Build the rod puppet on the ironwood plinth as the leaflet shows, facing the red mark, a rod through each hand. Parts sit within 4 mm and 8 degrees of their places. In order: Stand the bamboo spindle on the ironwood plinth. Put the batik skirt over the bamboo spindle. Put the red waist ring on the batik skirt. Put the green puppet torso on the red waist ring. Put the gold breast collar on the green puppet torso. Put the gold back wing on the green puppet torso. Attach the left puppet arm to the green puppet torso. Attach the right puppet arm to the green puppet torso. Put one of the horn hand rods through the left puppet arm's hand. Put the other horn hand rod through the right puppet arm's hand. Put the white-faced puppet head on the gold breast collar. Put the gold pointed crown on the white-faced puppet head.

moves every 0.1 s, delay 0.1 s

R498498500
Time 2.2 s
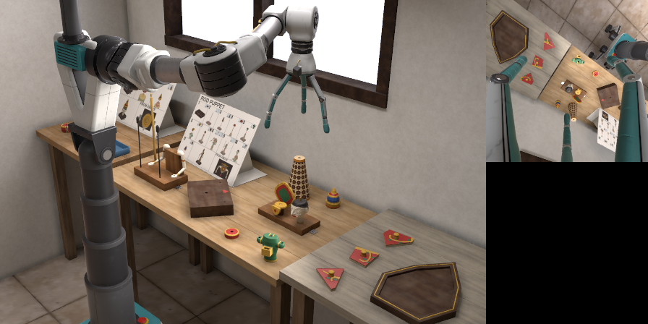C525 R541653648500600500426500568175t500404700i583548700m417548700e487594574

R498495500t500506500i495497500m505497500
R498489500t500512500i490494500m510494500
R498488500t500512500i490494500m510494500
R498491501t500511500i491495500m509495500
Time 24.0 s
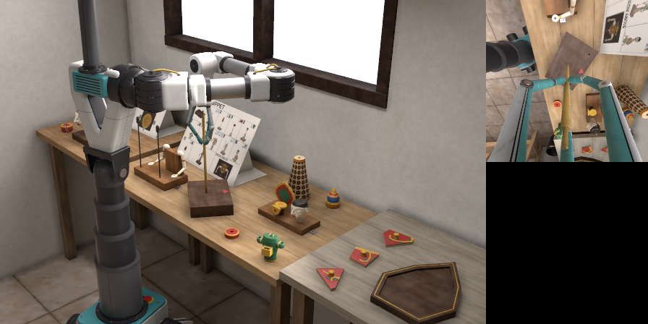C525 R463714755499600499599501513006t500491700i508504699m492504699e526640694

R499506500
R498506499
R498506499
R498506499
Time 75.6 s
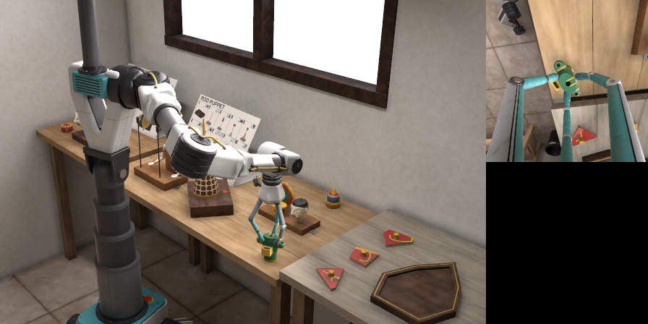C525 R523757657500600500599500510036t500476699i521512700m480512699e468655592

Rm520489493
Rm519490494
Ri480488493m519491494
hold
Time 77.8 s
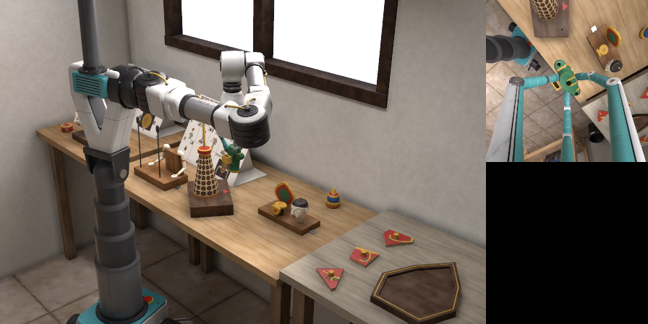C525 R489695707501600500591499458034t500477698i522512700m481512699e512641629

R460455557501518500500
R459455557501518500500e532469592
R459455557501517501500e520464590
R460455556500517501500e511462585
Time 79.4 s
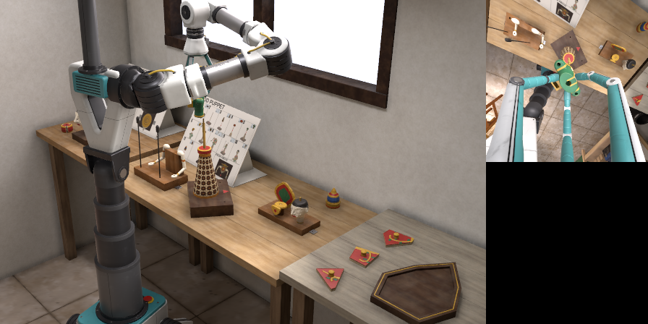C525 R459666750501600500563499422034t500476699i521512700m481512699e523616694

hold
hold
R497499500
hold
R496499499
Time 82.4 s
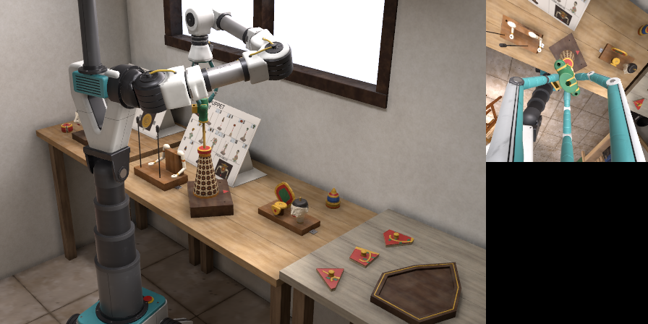C525 R463673754501600500563499422034t500476699i521512699m481512699e524620695

R498503500i482491494m514497496
R498503500
R498503500
R499503499
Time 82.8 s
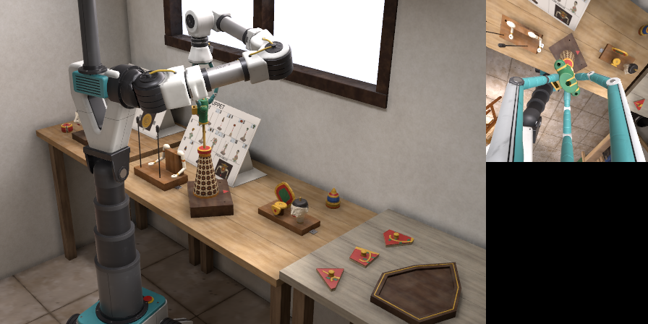C525 R463675754501600500563499422034t500476699i521512699m481512699e524620694

hold
hold
R498500500
hold
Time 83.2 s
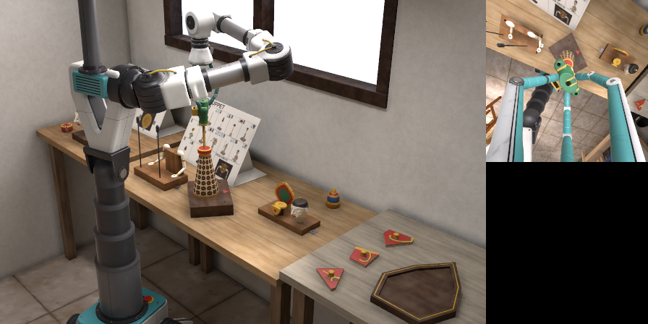C525 R463675754501600500563499422034t500476699i521512699m481512699e524620694

R498499500
hold
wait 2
R499511500
R499524500
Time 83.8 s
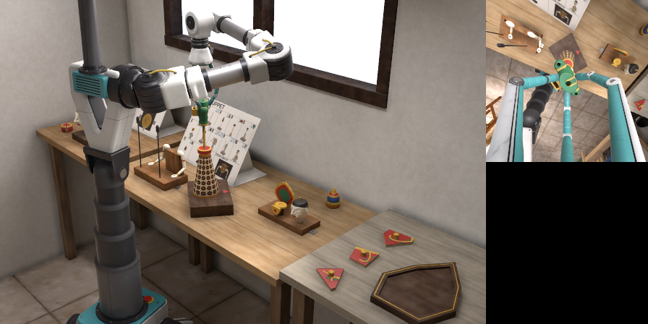C525 R463676754501600500563499422034t500476699i521512699m481512699e524621694

R499537499
R499543500
R498543499
R498540500
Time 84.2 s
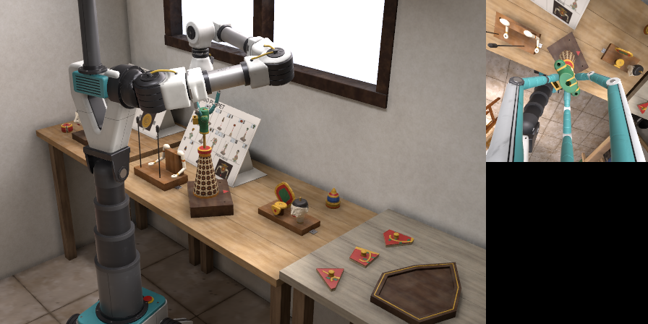C525 R463686754501600500563499422034t500476699i521512699m481512699e525625694

R498531500t501508498i480490493m516496495e502514495
R498522500t501506499i482491494m514498496e501508495
R498512499
R498505499t501506499
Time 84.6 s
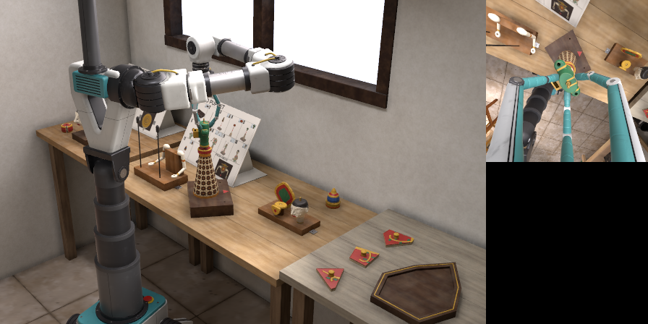C525 R463698754501600500563499422034t500476699i521512699m481512699e526630694

Ri481491494
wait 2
Rt500503499i491495497m507499498
Rt500500499i500500501m501500500
Rt500499500i501500500m499500500
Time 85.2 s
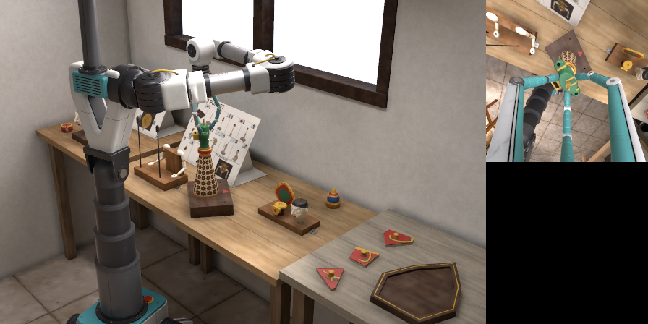C525 R463699754501600500563499422035t500476699i521512699m481512699e526631693

Rt500498500i501501500m499501500
Rt500498500i501501499m498501500
Rt500497500i502501500m498502500
Rt500495501i505503500m494504500
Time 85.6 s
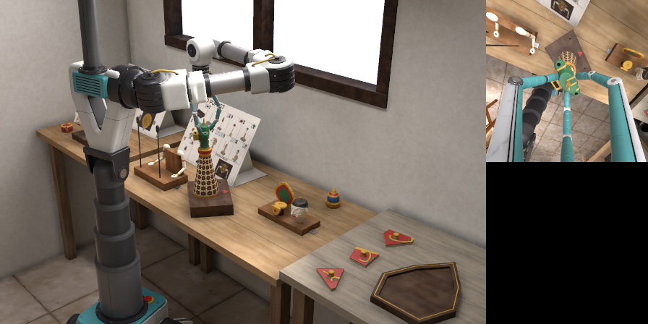C525 R463699754501600500563499422039t500474699i523513700m479513700e526631693

hold
Rm496502500
Rt500498500
Rt500499500m499500500
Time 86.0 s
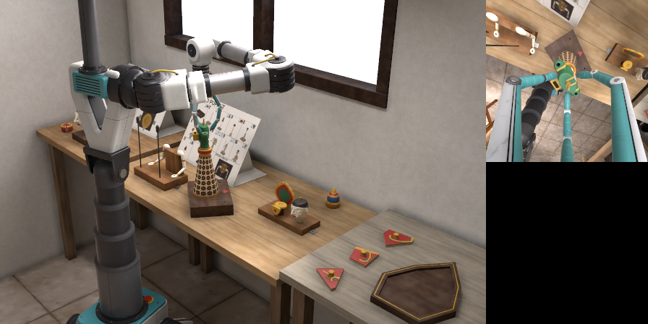C525 R463699754501600500563499422051t500468700i528516700m473516700e526631693

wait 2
R499484500t500495500i504503500m495502500
R499467500t500493500i506504500m494503500
R504447498500496500500
R511440494499491500500
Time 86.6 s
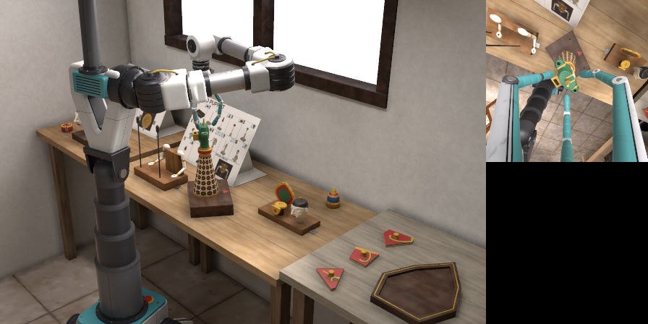C525 R463693754501600500563499422062t500462700i533519700m468518700e526629693

R529458485499480500500m499501500
R545485476499469500500e503509443
R557514471500461500500
R560531469500459500500
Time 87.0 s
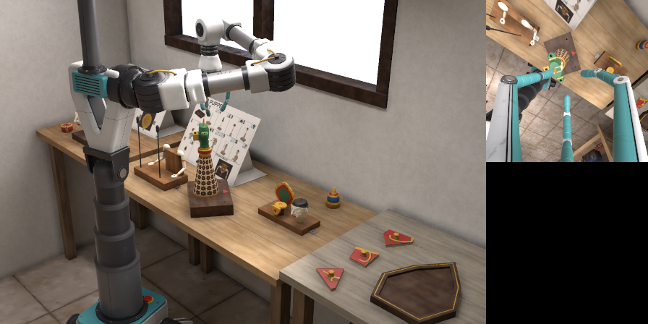C525 R474681749501600500580499440065t500461700i534520700m466520700e526627684

R559540470500459499500
R558542471500459499500
R558543471500459499500
R558542471500459499500
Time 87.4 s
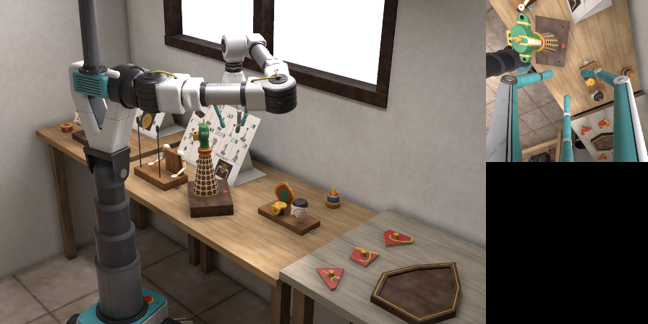C525 R494694740500600500599500483066t500461700i534520700m466520700e525636661

R558542471500459499500
R558542471500459499500
R557544472500460499500
R555547472500461499500
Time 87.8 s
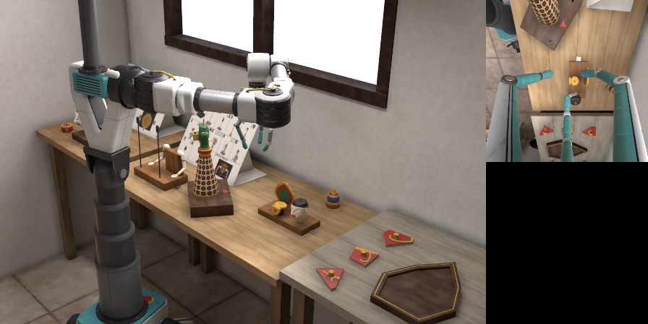C525 R514709731500600500596500529066t500461700i534520700m466520700e520641644

R548553476500466499500
R539558480500472499500
R526558486500481499500
R515553492500488499500
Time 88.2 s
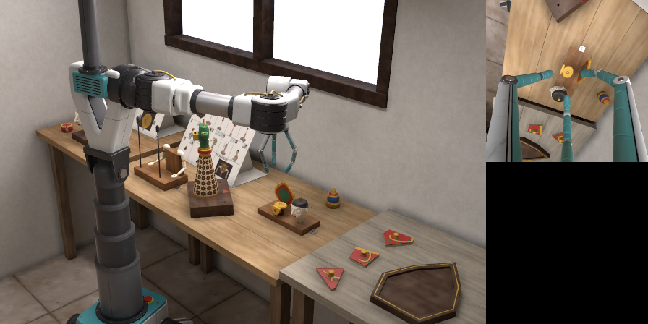C525 R530727723500600500578500562066t500461700i534520700m466520700e517642636

R507542496
R501531499
R499518499
hold
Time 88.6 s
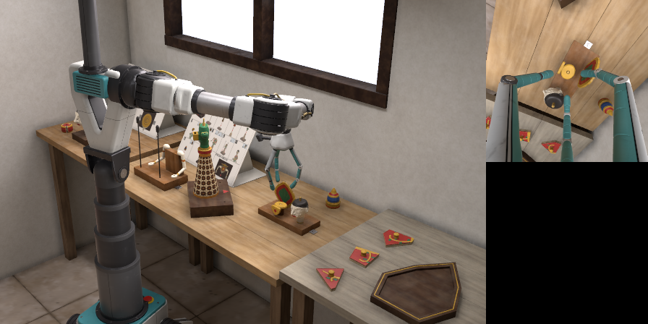C525 R534742722500600500573500568066t500461700i534520700m466520700e517644638

hold
hold
R499498500
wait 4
R499498500
hold
hold
